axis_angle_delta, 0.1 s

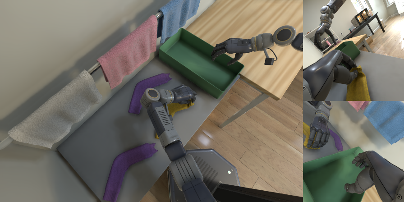R 408 -395 134, 23 12 -97, 85 45 26, 64, tips 15 7 124, 21 86 125, 4 86 125, -13 87 122, -27 89 109. L 407 -178 29, -25 -37 -89, 39 81 -44, 0, tips 16 -44 122, 21 -58 125, 4 -57 125, -13 -53 122, -28 -55 110. Camera 315 171 775, 28 -28 -92, -74 -67 -3

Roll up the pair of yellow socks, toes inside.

right position: 0.0 0.0 0.0; gripper: 6.4; thumb: 0.0 0.0 0.0; index: 0.0 0.0 0.0; middle: 0.0 -0.1 0.0; ring: 0.0 0.0 0.0; little: 0.0 0.0 0.0
left position: 0.2 0.2 0.1; rotation: -0.88 0.47 0.00 6.8; thumb: 0.1 -1.0 -0.4; index: -0.1 0.9 -0.3; middle: 0.0 0.4 -0.2; ring: 0.0 -0.1 0.0; little: 0.0 0.1 0.0
